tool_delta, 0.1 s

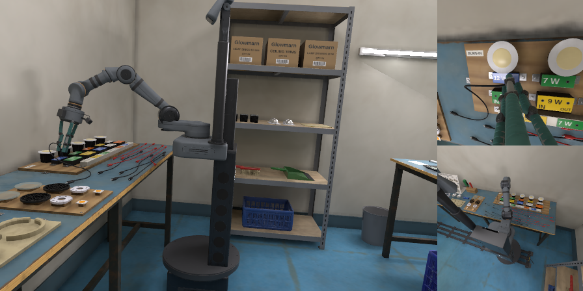R -724 291 1425, -15 96 -25, -62 10 78, 22. Base. Camera 1124, 1 16 99, 100 -6 0

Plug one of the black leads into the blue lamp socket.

R500500500500500500478 B500500500
